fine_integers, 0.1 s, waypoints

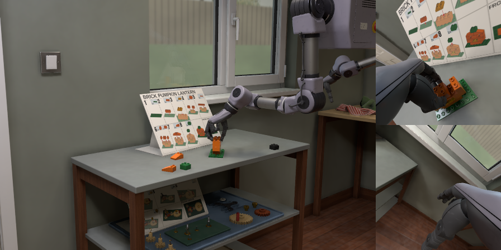R 364 -428 198, 0 0 -100, 100 0 0, 96, tips 15 -12 123, 26 105 124, 5 106 125, -16 106 122, -40 102 103. L 417 314 75, 0 0 -100, -74 -67 0, 26, tips 14 -26 124, 22 -67 125, 5 -67 125, -12 -43 56, -28 -40 51. Base. Camera -910 1601 477, 75 -63 -18, -64 -77 0
36443,-42842,19778,22211,22217,-1,9600,1502,-1204,12307,2592,10541,12444,500,10632,12533,-1610,10616,12175,-3972,10201,10319,41681,31450,7544,28708,-12712,45,2590,1450,-2593,12409,2222,-6671,12547,500,-6695,12500,-1176,-4269,5555,-2774,-4017,5103,0,0,0

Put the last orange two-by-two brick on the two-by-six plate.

36363,-42862,19724,22213,22217,1,9600,1499,-1201,12307,2592,10539,12445,500,10631,12533,-1610,10615,12175,-3972,10200,10320,41659,31467,7217,28798,-12508,48,1048,1947,-6595,10559,2023,-4473,11747,500,-4745,11600,-1162,-4239,5589,-2753,-4025,5097,7,14,-1
